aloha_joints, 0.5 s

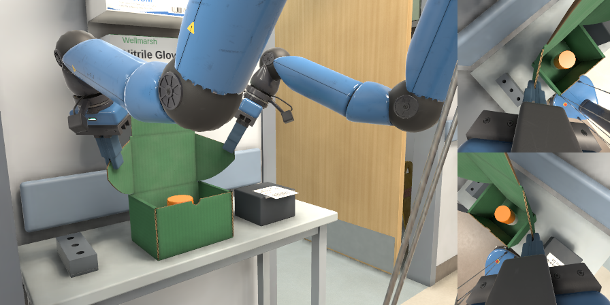R joints -4 11 103 18 -89 -33, 577 -117 198, 39 33 -86, 65 -76 0, 2. L joints 2 26 84 19 -97 -55, 628 160 198, 21 -32 -92, -85 -53 -1, 2. Torso joints 781. Base. Camera -74 509 333, 71 -68 -16, -69 -72 -3
[0.032, 0.449, 1.461, 0.335, -1.692, -0.968, 0.02, -0.063, 0.193, 1.794, 0.305, -1.545, -0.579, 0.02, 0.781, 0.000, 0.000, 0.000]

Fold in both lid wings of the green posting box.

[-0.106, 0.306, 1.676, 0.135, -1.616, -0.334, 0.00, -0.318, 0.128, 1.872, -0.076, -1.477, 0.146, 0.00, 0.781, 0.000, 0.000, 0.000]
